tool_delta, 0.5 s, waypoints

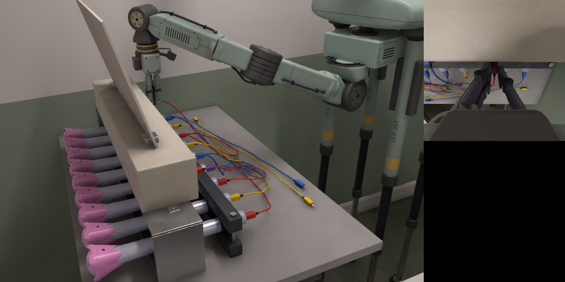R -201 421 1150, 0 100 0, -39 0 92, 12. Base. Camera 600, -2 45 89, 100 4 0

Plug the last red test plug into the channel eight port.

R511497500501499499488 B500500500
